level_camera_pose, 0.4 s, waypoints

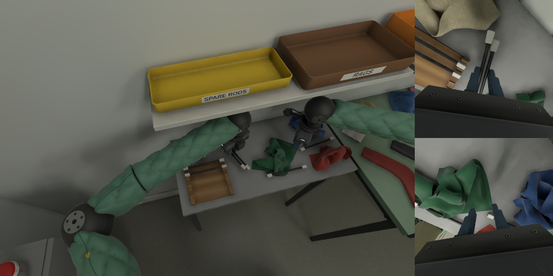R 345 700 403, 0 100 0, 47 0 88, 36. L 81 704 372, 0 100 0, 82 0 58, 19. Base. Camera 748, -2 85 52, 100 3 0
R586675351500600500547500588036 L520676343500600500582500558019 B500500500

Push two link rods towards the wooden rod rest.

R586675351500600499547501589036 L518677346499600500594501534018
